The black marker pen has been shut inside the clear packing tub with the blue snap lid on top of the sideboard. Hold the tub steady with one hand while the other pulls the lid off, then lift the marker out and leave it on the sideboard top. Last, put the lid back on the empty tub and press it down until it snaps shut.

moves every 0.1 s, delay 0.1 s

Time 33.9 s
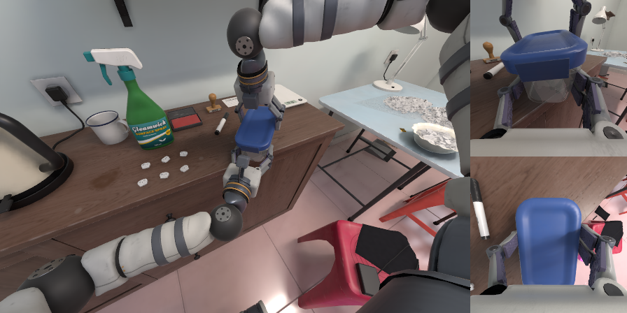C546 R518565350523593529592488463097e566496310 L514580334533504594594500467078e432578255

R506502503
R506500504
R504501503498500500500
R503503502496500500500
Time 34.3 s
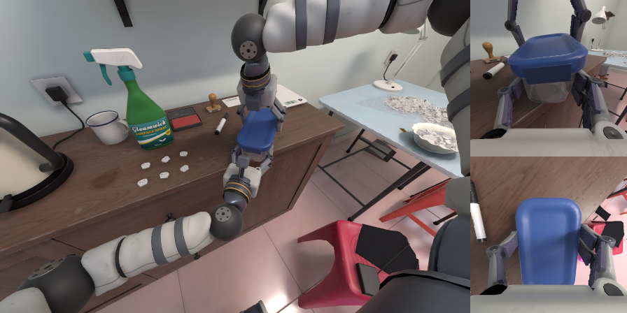C546 R520566351523593529592488464097e567497310 L514580334534504594594500466078e432578255

R502505502494500501500
R502507502493500501500
R502507502493500501500
R502507502493500501500
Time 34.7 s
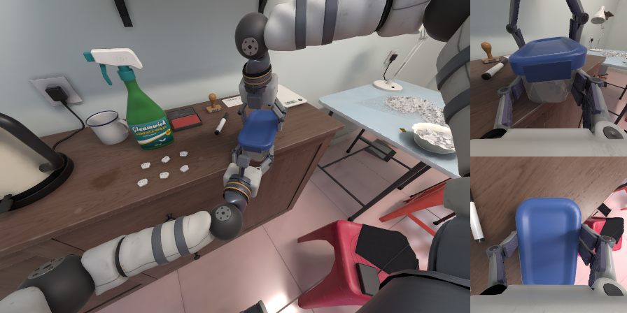C546 R520568352521596521593487464097e567499311 L514580335534504594594500466078e432578255

R502505501496500501500
R502504501499500502500
R502503500502500503500
R502503500502499505500
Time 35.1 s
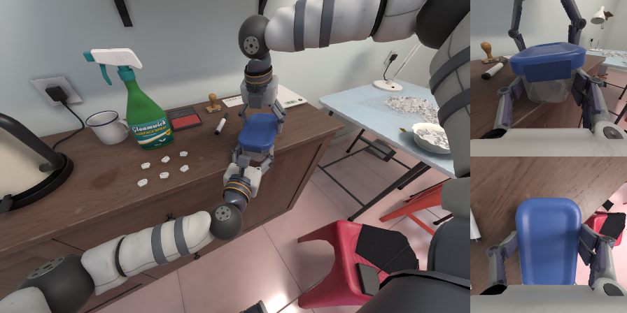C546 R520570352518597515593488465097e568501312 L514580335535504594594500465078e432578255

R501503501503499506500
R500503501504499506500e517508498
R499503500504499504500
R498503500
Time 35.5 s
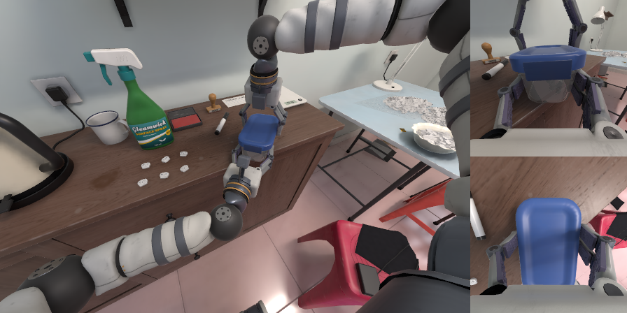C546 R520570352510598516594496466097e573502311 L514580335534503594594501466078e432578255

R498501500
hold
hold
R500500499500500500513
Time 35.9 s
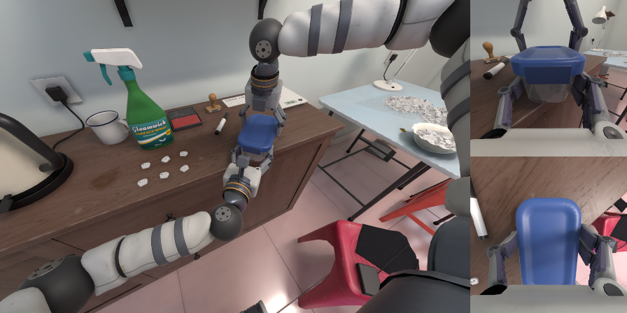C546 R520571352509598519594498466097e574503311 L514580335533504594594500467078e432578255

hold
hold
R500500500
hold
hold
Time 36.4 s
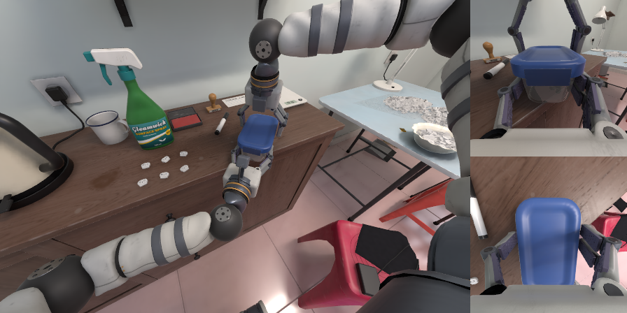C546 R520571352509598519594498466111e574503311 L514580334533504594594500467078e432578255

R499500499
R498500495503500500500
R496499489507500499500
R495498485509499498500
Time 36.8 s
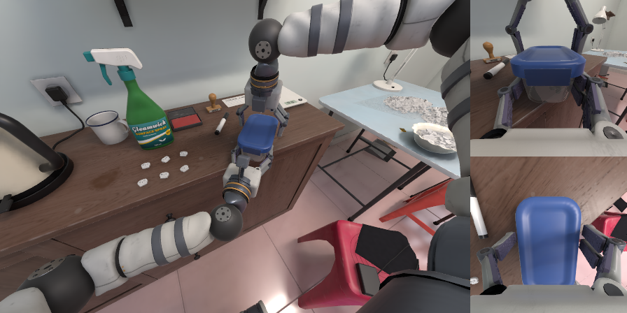C546 R519571351509598520594498466110e574503311 L514580334533504594594500467078e432578255

R494497484510499498500
R496499487508500498500
R497499491506500498500
R498500496
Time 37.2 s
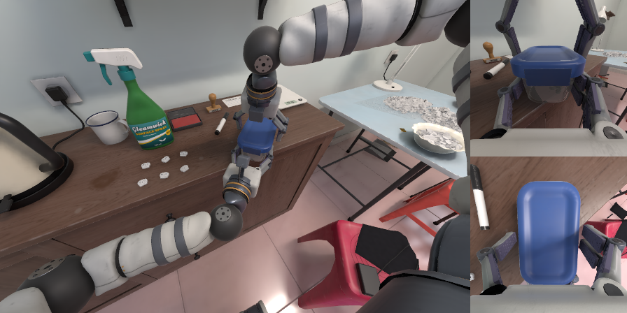C546 R517570345511594533594500466110e574500309 L514580335533504594594500467078e432578255

R499499498
hold
R500500500500500500478
hold
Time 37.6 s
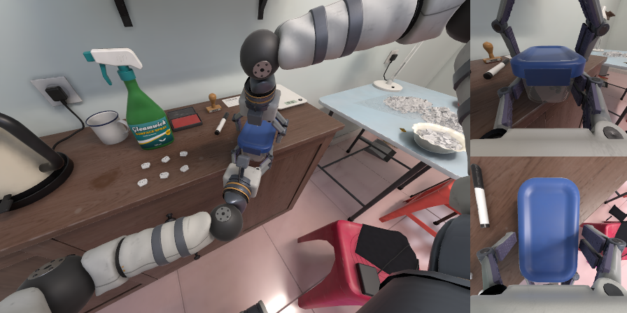C546 R517570344512593535594500467110e573499309 L514580334533504594594500467078e432578255

hold
hold
hold
hold
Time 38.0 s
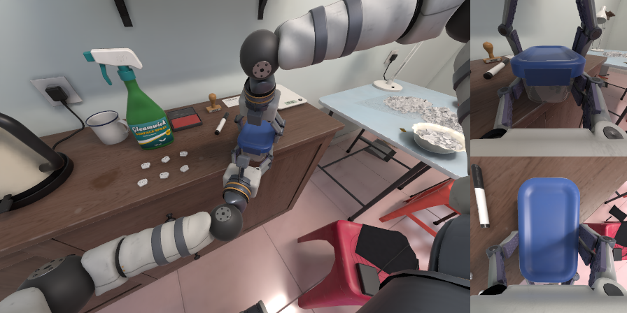C546 R517570344512593535594500467097e573499309 L514580335533504594594500467078e432578255

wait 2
R500502500
R500505500
R500507500
R500509500
R500512500
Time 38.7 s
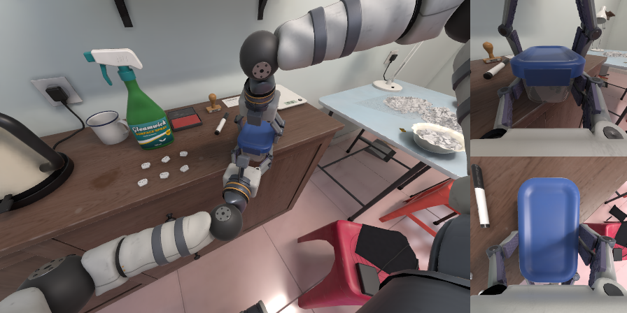C546 R517570344512593535594500466097e573499310 L513580335533504594594500467078e432578255

R500514500
hold
hold
R500507500
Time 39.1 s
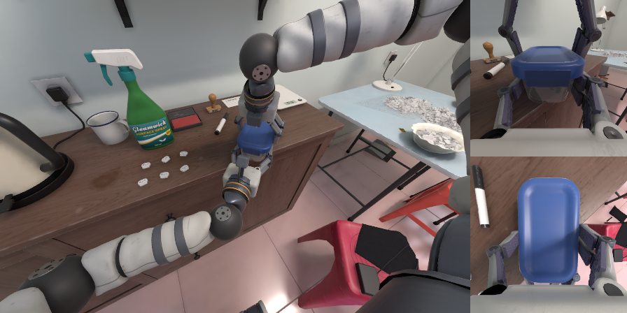C546 R517571344513592537594501466097e573499310 L513580335533504594594500467078e432578255

R500501500 L500500500500500500530
R500500500
hold
hold
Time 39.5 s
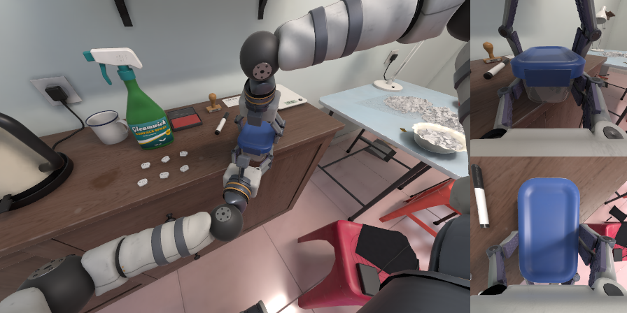C546 R517570344513593536594500467097e573498309 L514580334533504594594500467078e432578255

hold
hold
hold
hold
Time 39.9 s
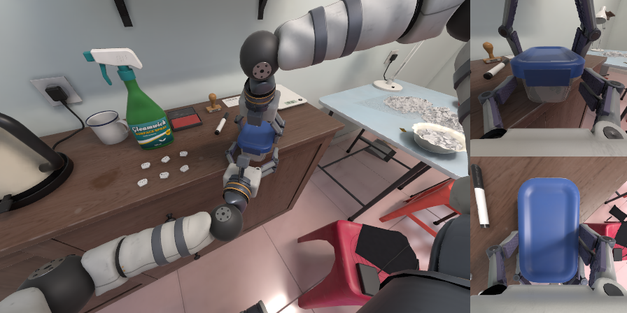C546 R517570344512593535594500466097e573498309 L514580334533503594594500467108e432578255

L499500498
L497499491
R500498500 L493498481
R501488502499501500500 L490495471
R503478506500503500500 L488490467
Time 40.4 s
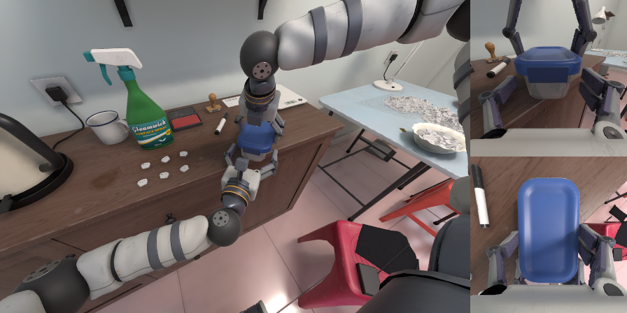C546 R517570344512593535594500467097e573498309 L512579331533504594594500467108e430579253

R509479515500509500500 L490483471
R515486524500515500500 L493479480
R518495529500519500500e496504504 L497480489
R518499530501519500500e493506506 L498484494
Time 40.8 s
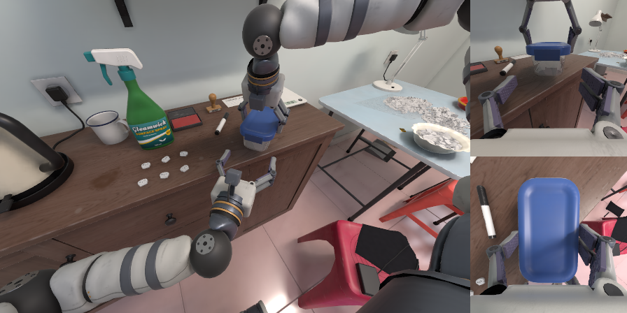C546 R520563349516593532590500456097e573496308 L508574320534504594594500466108e423579250

R517503527501518499500e492506506 L499491497
R515505524501515499500
R510510517501510500500
R505515509501505500500
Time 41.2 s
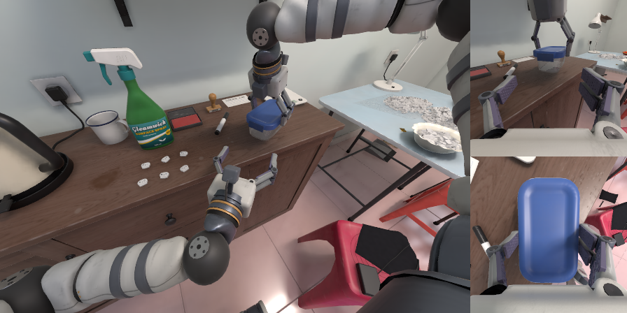C546 R527564360524593527576500435097e570499310 L508569318533504594594500467108e423577251

R502517503
R500515501501501500519
R500509500
R500503500500500500500
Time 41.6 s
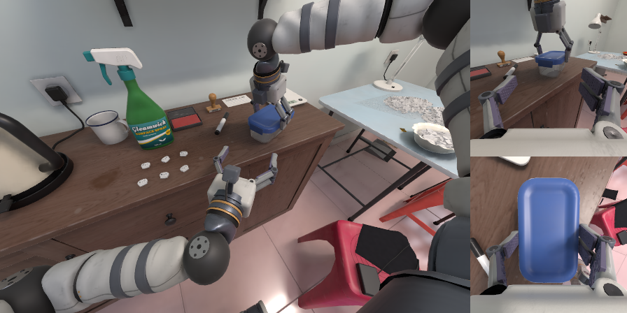C546 R528570363525593527573500432097e569501312 L508569318533504594594500467108e423577251

hold
L500500500
hold
hold
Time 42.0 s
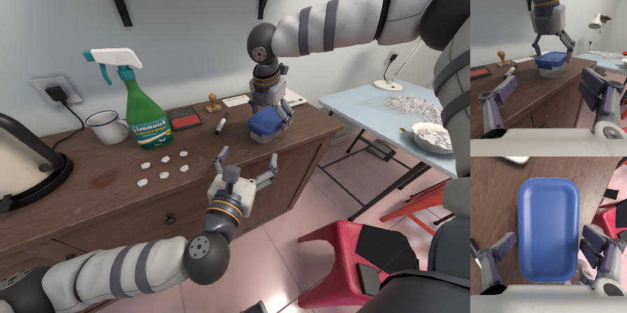C546 R528570363525593527573500432117e569501312 L508569318533504594594500467108e423577251

hold
R498487498
R497473495
R498459488e505485490
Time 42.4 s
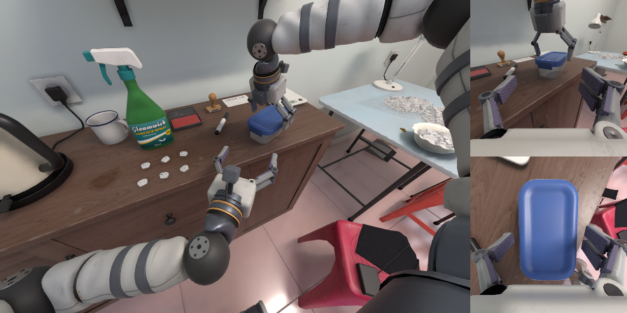C546 R528567362525593527573500432116e569501311 L508569318533504594594500467108e423577251

R502456481e510485488
R506458476
R507463475
R506473479
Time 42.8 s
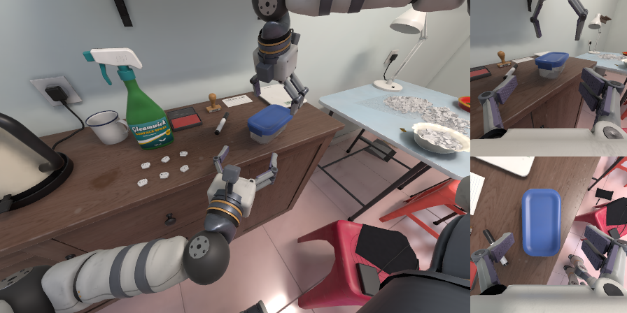C546 R529551355524593528573501432116e573494307 L508569318533503594594500467108e423577251

R504481485
R502490493
hold
R500500500
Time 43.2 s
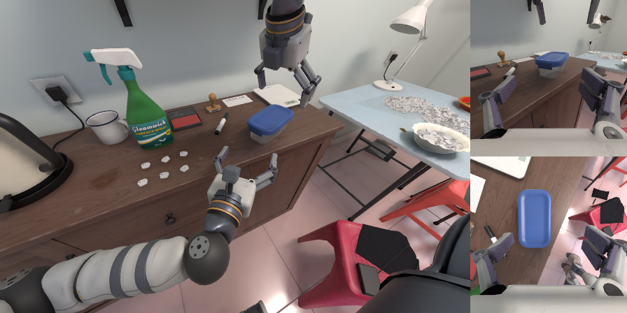C546 R530544349525593527573501432116e576491303 L508569318533503594594500467108e423577251

hold
hold
hold
hold
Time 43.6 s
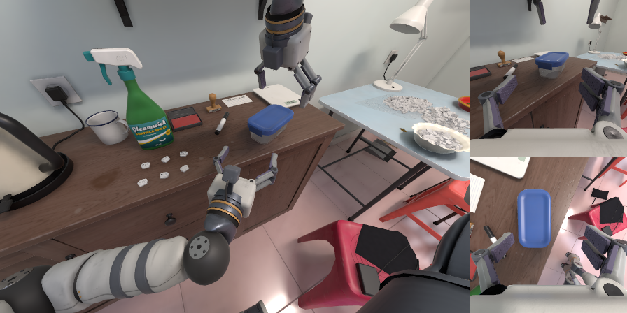C546 R530544349525593527573500432116e576491303 L508569318533503594594500467108e423577251

hold
hold
hold
hold
